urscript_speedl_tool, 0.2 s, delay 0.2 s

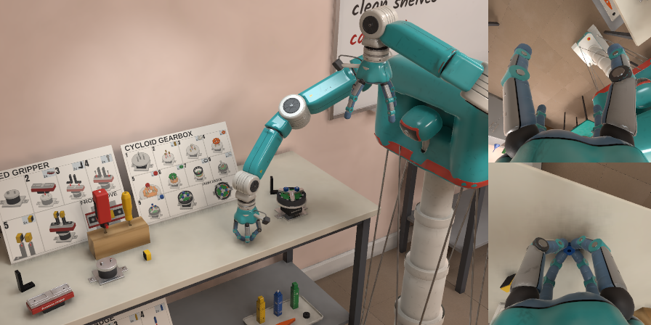R -3 1140 1671, 1 100 0, -100 1 -3, 13, tips 0 -13 122, 12 0 122, 0 14 122, -14 0 122. L 306 544 1353, 0 100 0, -51 0 86, 126, tips 0 73 123, 73 0 123, 0 -73 123, -73 0 123. Base. Camera 1151, -1 45 89, 100 1 0

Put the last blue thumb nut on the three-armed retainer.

speedl(in_tool([-0.006, 0.002, -0.083, -0.01, -0.01, -0.05]), a=5) # right
rq_move(255) # right
set_thumb([0.000, 0.000, 0.000]) # right
set_index([0.000, 0.000, 0.000]) # right
set_middle([0.000, 0.000, 0.000]) # right
set_ring([0.000, 0.000, 0.000]) # right
speedl(in_tool([0.000, 0.000, 0.000, 0.00, 0.00, 0.00]), a=5) # left
rq_move(0) # left
set_thumb([0.000, 0.000, 0.000]) # left
set_index([0.000, 0.000, 0.000]) # left
set_middle([0.000, 0.000, 0.000]) # left
set_ring([0.000, 0.000, 0.000]) # left
set_base([0.000, 0.000, 0.00])
